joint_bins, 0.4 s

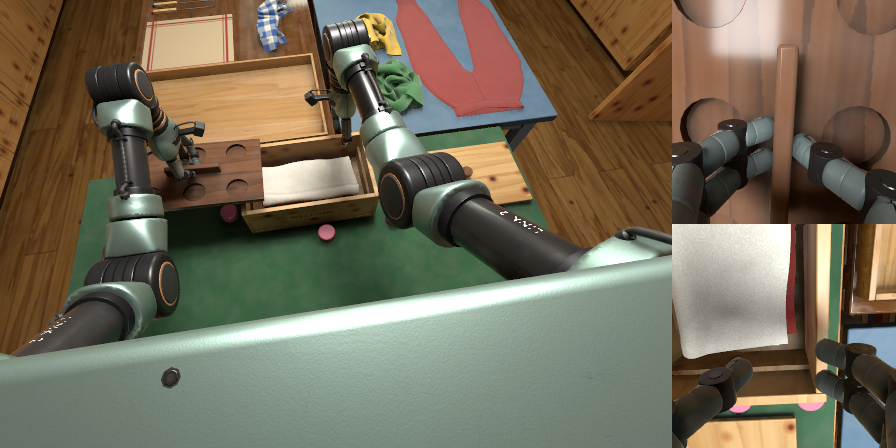R joints 47 -14 49 -9 -96 9, 633 -105 157, 0 0 -100, 100 1 0, 41, tips 0 -30 145, 12 29 147, -12 28 146. L joints 30 4 81 7 -110 1, 571 256 170, 3 -5 -100, -100 -1 -3, 8, tips 0 13 144, 12 -13 146, -12 -13 146. Torso joints 807. Base. Camera 115 -8 769, 41 -6 -91, -15 -99 0

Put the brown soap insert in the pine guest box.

128 128 128 128 128 128 83 128 128 128 128 128 128 128 128 128 127 110 130 111 127 131 0 128 128 128 128 128 128 128 128 128 128 128 128 128
